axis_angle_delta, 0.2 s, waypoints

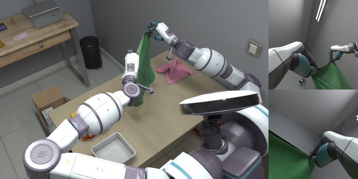R 812 -303 524, 93 10 -36, 36 4 93, 0, tips 19 49 153, 31 57 153, 6 62 154. L 667 -75 528, 69 -57 -45, -35 28 -89, 0, tips 20 -47 154, 32 -61 154, 6 -62 155. Base. Camera -140 536 1307, 57 -42 -70, -63 -77 -5

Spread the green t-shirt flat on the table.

right position: 0.0 0.0 0.0; rotation: -0.14 -0.97 -0.19 0.1; thumb: 0.5 2.7 -1.1; index: -0.3 -1.5 -0.7; middle: 0.1 -0.8 -0.4
left position: 0.0 0.0 0.0; thumb: 0.5 -2.9 -1.2; index: -0.3 1.8 -0.8; middle: 0.1 1.1 -0.5
